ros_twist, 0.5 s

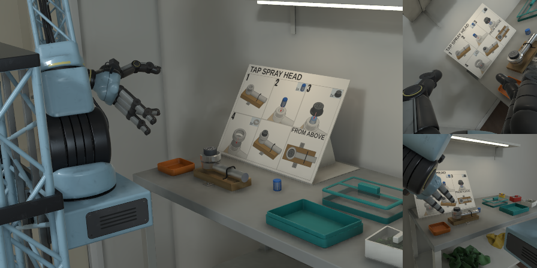R 467 398 236, 92 -30 -27, -40 -60 -69, 124, tips 0 -76 176, 30 121 160, 0 71 178, -30 121 160. Camera -428 -1311 628, 51 82 -27, 84 -54 -5

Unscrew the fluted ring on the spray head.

twist: {linear: {x: 0.016, y: -0.045, z: -0.022}, angular: {x: 1.38, y: -0.22, z: -0.70}}
gripper: {position: 0.092}
thumb: {thumb_x: 0.000, thumb_y: 0.022, thumb_z: 0.001}
index: {index_x: 0.000, index_y: 0.000, index_z: 0.000}
middle: {middle_x: 0.000, middle_y: -0.034, middle_z: 0.000}
ring: {ring_x: 0.000, ring_y: 0.000, ring_z: 0.000}
